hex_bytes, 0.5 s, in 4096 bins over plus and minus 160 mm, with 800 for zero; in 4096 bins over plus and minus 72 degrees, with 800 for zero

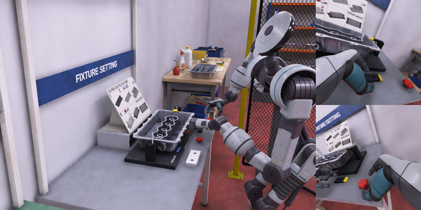R 435 778 2198, -29 61 -73, -93 0 36, 38, tips 22 18 153, 21 98 155, 9 54 93. L 329 791 1958, 16 61 77, 97 3 -23, 27, tips 21 -25 153, 22 -90 155, 9 -54 93. Base. Camera 832, 0 30 95, 100 -1 0

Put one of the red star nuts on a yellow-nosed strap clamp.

81C83F9D4800800800B5E8007FA80080080080080080A80E8217AE9C57FF80C7F4C62800800800800800800800800800800800800
